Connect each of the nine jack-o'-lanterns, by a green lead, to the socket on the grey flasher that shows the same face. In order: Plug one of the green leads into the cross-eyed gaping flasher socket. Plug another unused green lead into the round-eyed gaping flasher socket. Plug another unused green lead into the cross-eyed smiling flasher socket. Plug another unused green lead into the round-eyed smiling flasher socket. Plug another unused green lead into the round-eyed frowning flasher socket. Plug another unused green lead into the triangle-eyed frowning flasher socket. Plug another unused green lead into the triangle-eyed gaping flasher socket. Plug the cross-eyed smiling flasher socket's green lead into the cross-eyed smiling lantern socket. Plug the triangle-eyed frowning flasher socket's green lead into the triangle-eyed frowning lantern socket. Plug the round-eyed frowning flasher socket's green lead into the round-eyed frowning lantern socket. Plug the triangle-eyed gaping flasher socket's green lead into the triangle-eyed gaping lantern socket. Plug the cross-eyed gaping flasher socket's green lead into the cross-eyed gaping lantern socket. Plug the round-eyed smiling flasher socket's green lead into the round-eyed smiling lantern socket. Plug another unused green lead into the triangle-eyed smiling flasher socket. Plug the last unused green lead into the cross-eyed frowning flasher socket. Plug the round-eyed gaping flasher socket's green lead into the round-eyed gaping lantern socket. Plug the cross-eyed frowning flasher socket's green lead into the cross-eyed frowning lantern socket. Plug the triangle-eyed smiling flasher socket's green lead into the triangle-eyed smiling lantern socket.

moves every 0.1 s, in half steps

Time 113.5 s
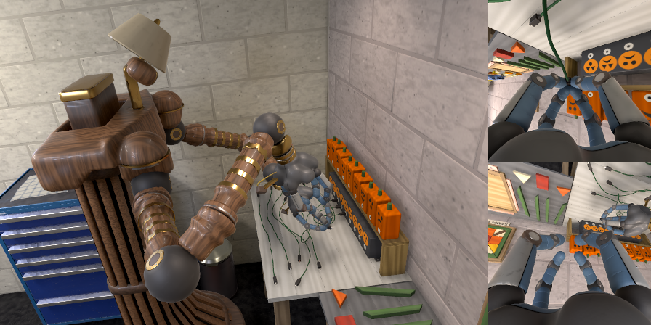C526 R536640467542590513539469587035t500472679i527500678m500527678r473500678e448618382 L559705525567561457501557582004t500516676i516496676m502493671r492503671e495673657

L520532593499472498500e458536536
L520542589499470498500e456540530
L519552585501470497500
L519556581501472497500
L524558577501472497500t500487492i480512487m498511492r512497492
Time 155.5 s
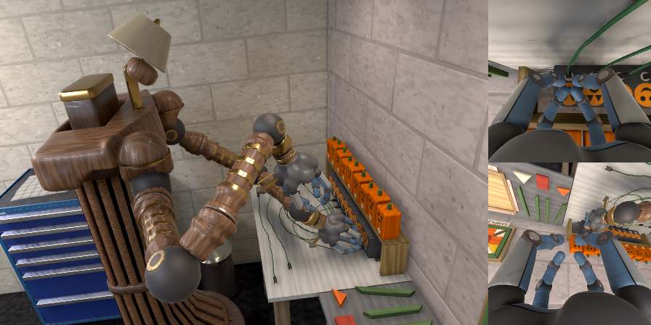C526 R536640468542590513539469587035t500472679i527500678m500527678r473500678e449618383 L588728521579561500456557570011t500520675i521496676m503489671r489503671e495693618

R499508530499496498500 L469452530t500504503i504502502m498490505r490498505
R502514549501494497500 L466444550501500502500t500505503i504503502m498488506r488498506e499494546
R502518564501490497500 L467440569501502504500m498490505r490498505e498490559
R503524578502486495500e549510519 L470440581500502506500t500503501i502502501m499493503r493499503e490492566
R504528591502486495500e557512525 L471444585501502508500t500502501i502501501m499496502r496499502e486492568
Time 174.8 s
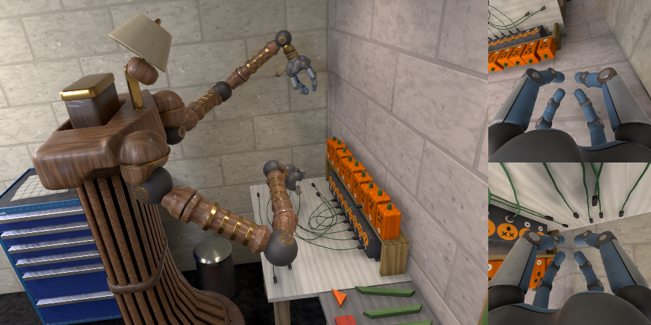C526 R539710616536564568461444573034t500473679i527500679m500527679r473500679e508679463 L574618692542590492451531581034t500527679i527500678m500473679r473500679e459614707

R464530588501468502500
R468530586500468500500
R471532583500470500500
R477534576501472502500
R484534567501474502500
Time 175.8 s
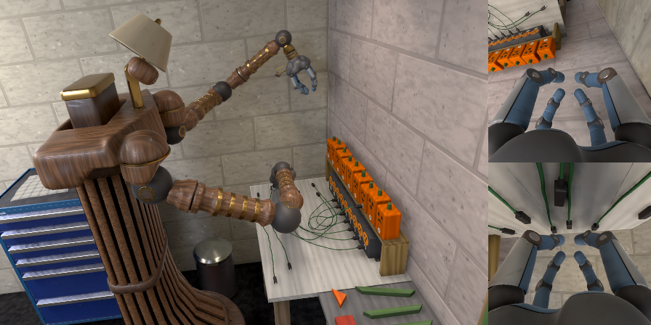C526 R529727649506564576436444553034t500473679i527500679m500527679r473500679e515670492 L574618692542590492451531581034t500527679i527500678m500473679r473500679e459614707

R500500500500500500500
hold
hold
hold
R499510503
R499524507
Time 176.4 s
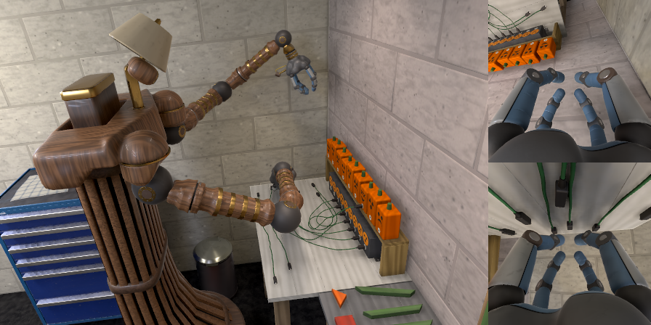C526 R530728650506565576436444553034t500473679i527500679m500527679r473500679e515671493 L574618692542590491451531581034t500527679i527500678m500473679r473500679e459614707

R499530507
R500530504
R496526501
R497520499t500502500i497500500m500497500r502500500
R497512499t500508500i492500500m500491500r508500500
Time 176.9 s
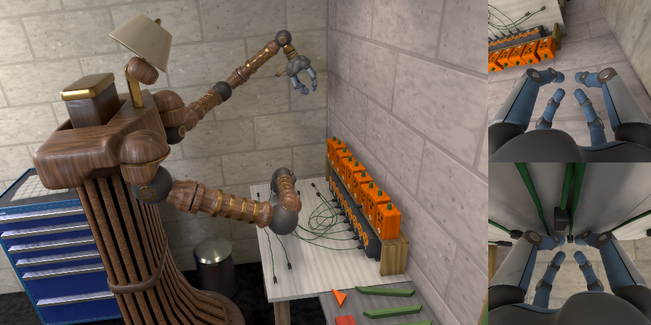C526 R530736651506564576436444553032t500475678i526500679m500527679r473500679e513675495 L574618692542590491451531581034t500527679i527500678m500473679r473500679e459614707

R496510500t500503501i497500500m500496499r504500500
R496508500t500506497i488499494m500487493r513500494
R497506499t500511493i479498487m500478486r522500487
Rt500516490i473498483m500473483r527500483
Rt500514492i477495485m500482488r518500488
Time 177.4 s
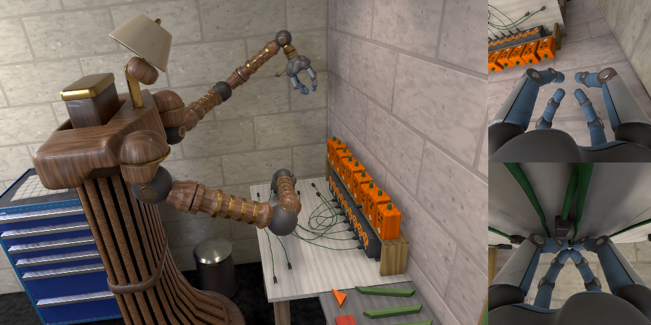C526 R530737651506564576436444553004t500484675i516505675m502508671r491498671e513676495 L574618692542590491451531581034t500527679i527500678m500473679r473500679e459614707

Rt500511494i481493489m498489494r511502493
Rt500507496i486492492m498494497r505502497
hold
R497500497
R497498497t500507496i485491492
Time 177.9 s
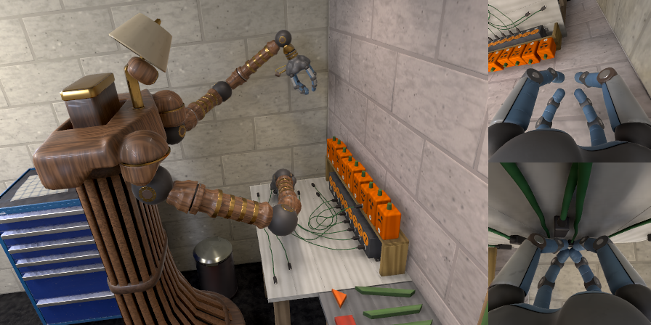C526 R530737651506564576436444553004t500484675i517505676m502508671r491498672e513676495 L574618692542590491451531581034t500527679i527500678m500473679r473500679e459614707

R497488497t500509495i482491490m498491495r509502494
R497474499t500511494i480491488m498489493r512502493
R499454496500506500500t500507496i487491492m498496497r505503497
R498440490502512499500t500508496i486491492m498495497r506503497e507488491
R504428477502518499500r506503496
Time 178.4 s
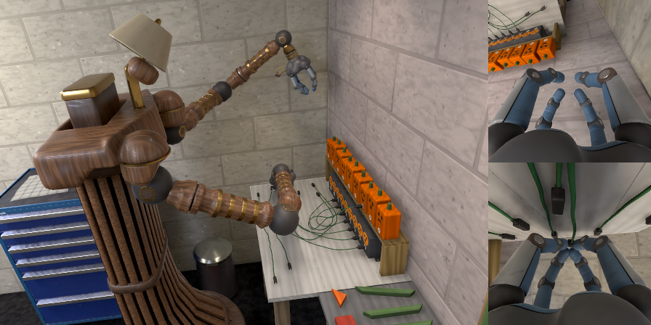C526 R530729651510564576439444555005t500483676i517504676m502508671r491497672e514674493 L574618692542590491451531581034t500527679i527500678m500473679r473500679e459614707

R508420460502524499500t500504498i493491496m498501501r499503500
R514424443502528499500t500505497i491491495m498500500r501503499
R517434431502528499500t500507496i488490493m498496498r504503497
R521442423501528497500t500510494i485491491m499492495r508502495
R525450417501530497500t500512493i482491489m499490493r511502493e491508445
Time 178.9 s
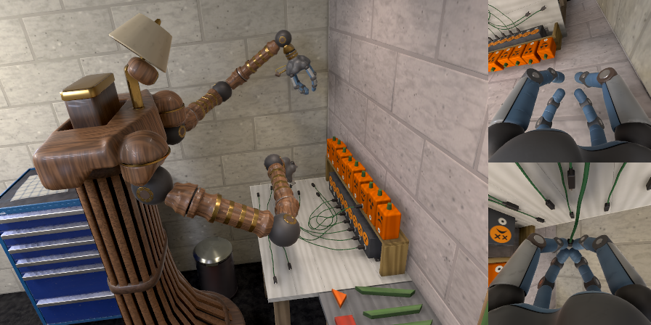C526 R535709634530563572454444568006t500483676i517503676m501508672r490498672e512676480 L574618692542590491451531581034t500527679i527500678m500473679r473500679e459614707

R525456412502530499500t500513492i479491487m499488492r513502492
R525458410502528499500t500515491i477491485m498487491r514503491
R525462410501528497500
R526466410499530498500t500516490i476490485m498487491r514503491e488506453
R526474408499530498500e486506454
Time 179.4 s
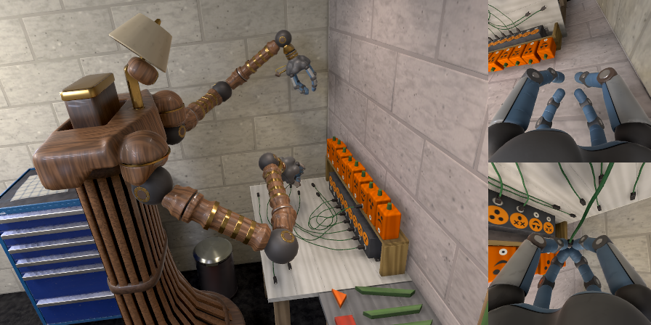C526 R543698610549561562474443578003t500483676i517503676m503506671r492497671e508679465 L574618692542590491451531581034t500527679i527500678m500473679r473500679e459614707

R527480405499530498500e481510454
R529486405499530498500e478514455
R529492405499528498500e476514456
R527498405499528498500e475514454
R529502405499530498500e473516459
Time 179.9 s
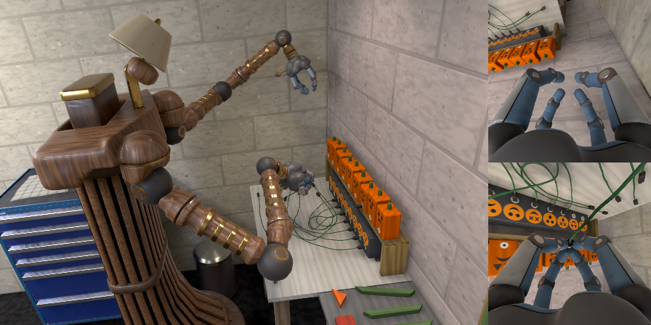C526 R552695583565560547494442582003t500483676i517503676m503506670r492496671e502683451 L574618692542590491451531581034t500527679i527500678m500473679r473500679e459614707

R536504406499530498500e473516464
R542506410499530496500e477512468
R554506420499530496500e486506482
R566504435499528498500e498500494
R571502457499526498500t500514492i480489487m497490494r510504493e510496513
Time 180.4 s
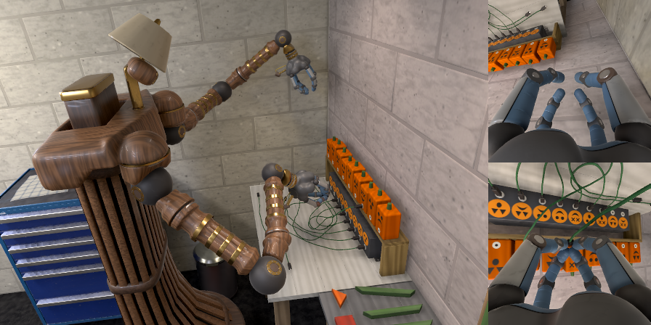C526 R567696560577558527516442580003t500483676i517503676m503506670r492496671e496685443 L574618692542590491451531581034t500527679i527500678m500473679r473500679e459614707

R569500474499524498500t500515491i478489486m497488493r512504492e517494527
R560500489499518498500t500517490i477489485m497487492r513504491e522490532
R551498497499514498500t500517489m497487491
R539498500t500516490
R526498500
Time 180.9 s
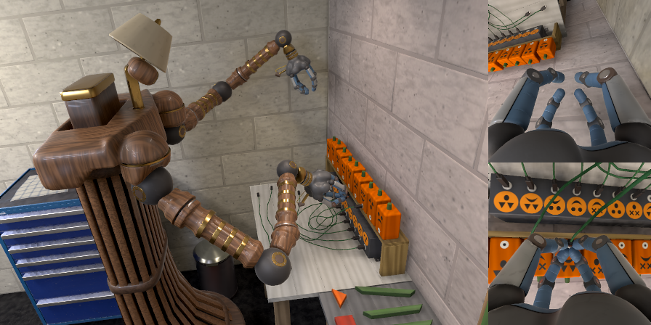C526 R583696557580558515527442577003t500483676i517503677m503506671r492496671e500683449 L574618692542590491451531581034t500527679i527500678m500473679r473500679e459614707

R512496497t500513492i480488487m497490493r511504493
R501498497t500510495i485488491m497495497r506504497
Rt500511494
Rt500513493
R497498499500502500500t500507496i492491496m498502501r500504500
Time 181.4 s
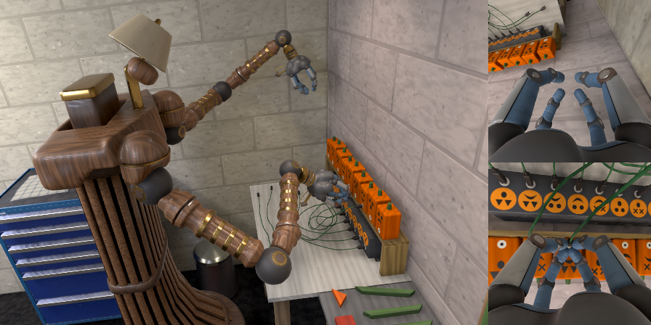C526 R585696557581557515527442577004t500483677i517502677m502506671r492497672e501683449 L574618692542590491451531581034t500527679i527500678m500473679r473500679e459614707

hold
Ri491491495
Rm498499499r501502499
R499498498
R511496500500502504500
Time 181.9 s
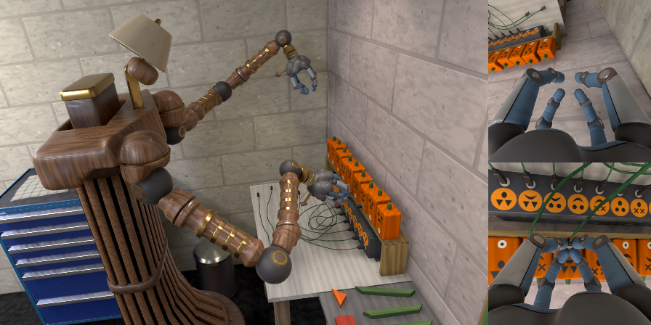C526 R585696557580558514528443577007t500483677i518502678m502510673r489499673e501683450 L574618692542590491451531581034t500527679i527500678m500473679r473500679e459614707

R520492503500502511500
R518492501
R513496499
R510498498
R509498496
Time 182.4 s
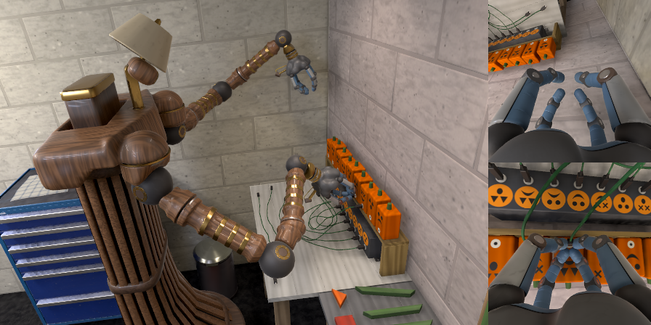C526 R590695558578562513531444577007t500483677i518502677m502510673r489499673e504680453 L574618692542590491451531581034t500527679i527500678m500473679r473500679e459614707

R511498496
R514498497t500509495i487492493m498495498r505501497
R520500496t499510494i484492491m498492496r508501495e509488505
R526502496t499512493i481492489m498490494r510502494
R524502495t499514492i478491487m498489492r512502492
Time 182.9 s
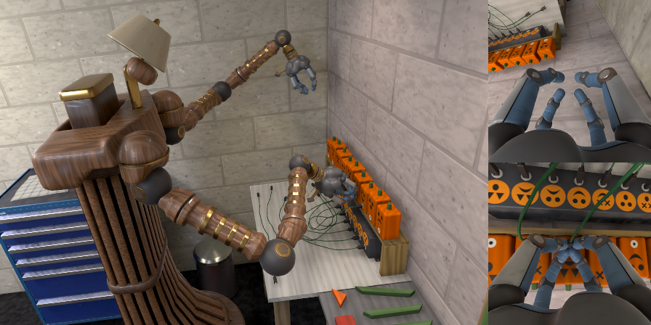C526 R592695558577562513531444577004t500484676i518502677m502507672r491497672e505679453 L574618692542590491451531581034t500527679i527500678m500473679r473500679e459614707

Rt500514492i475498485m498487491r514503491
Rt500515491i474498483m497486490r515503490
Rm497487491
Rt500514492
R512500493
R506498493
R500496496
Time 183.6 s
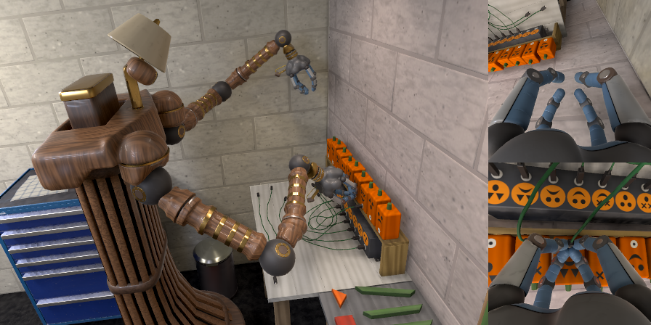C526 R592695558577562514531444577002t500484675i517504676m503506671r492497671e505679453 L574618692542590491451531581034t500527679i527500678m500473679r473500679e459614707

R494496496
R492494497
R492494497
hold
R494496496
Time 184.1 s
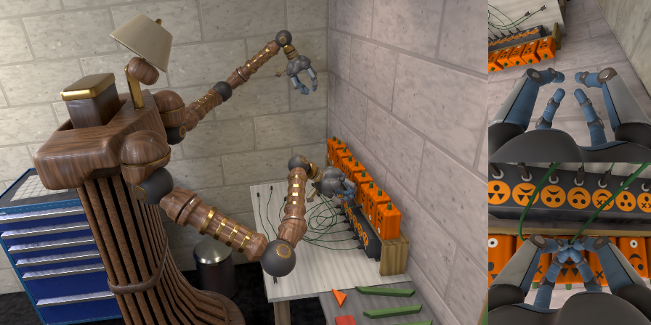C526 R592695558578561513531444577002t500485676i517505676m503507671r492497672e505679453 L574618692542590491451531581034t500527679i527500678m500473679r473500679e459614707

hold
Rt500511494i480496489m498489493r511502493
R497498499t500504498i493499497m499496498r504501498
R499498498t500499500i501500500m500501500r499500500
Rt500499500
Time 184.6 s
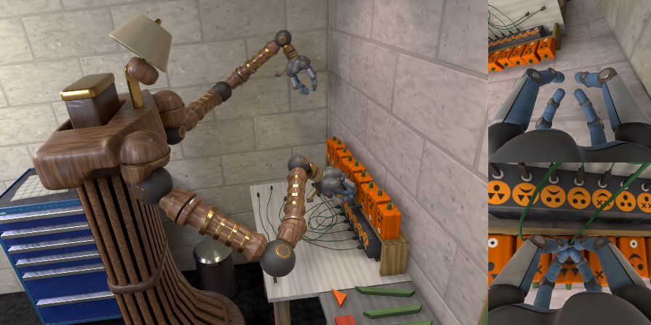C526 R592695558578561513531444577004t500484676i519505678m503508672r491497673e504679453 L574618692542590491451531581034t500527679i527500678m500473679r473500679e459614707

R499498498t500498500i501499499m500502500r499500500
R497496499t500498500i501499499m500502500r498500500
R492492497t500495500i504498500m499508502r493501501
R484482498t500492501i506497501m498512504r489502504
R478474498t500494502i506496501m498513505r488502505
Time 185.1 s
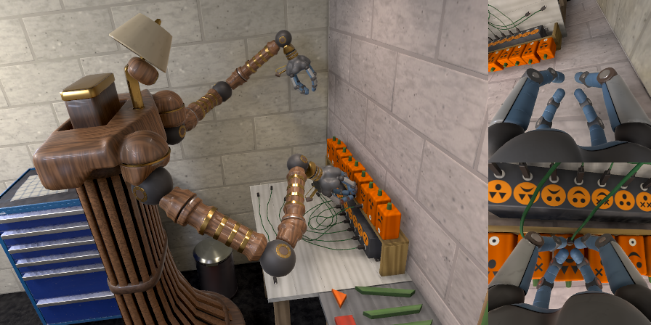C526 R590693558578561513531444577018t500477677i523504677m502515674r484498674e505679453 L574618692542590491451531581034t500527679i527500678m500473679r473500679e459614707

R463468504500498500500t500496502i504497501m498511504r490502504
R448468514500492500500m499507503r493501503e506488498
R431478527501480502500i501499501e500492489
R423492539501470502500t500499500m500502501
R427506555501466502500m500502501
